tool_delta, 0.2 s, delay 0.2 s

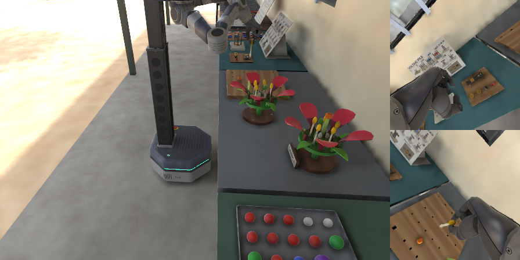R 323 420 1450, 0 100 0, 97 0 25, 3, tips 15 33 124, 16 56 126, 7 45 63, -10 41 57, -22 42 51. L 266 407 1946, -1 100 0, -100 -1 9, 11, tips 17 -28 107, 17 -65 108, 6 -43 74, -10 -40 66, -21 -39 59. Base. Camera 1519, -1 58 81, 100 2 0

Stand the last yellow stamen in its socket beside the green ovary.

R382469450500500492497t501512496i502489496m500500499r500502499l500500500 L500500500500500500501t500500500i501500500m500500500r500500500l500500500 B500500500
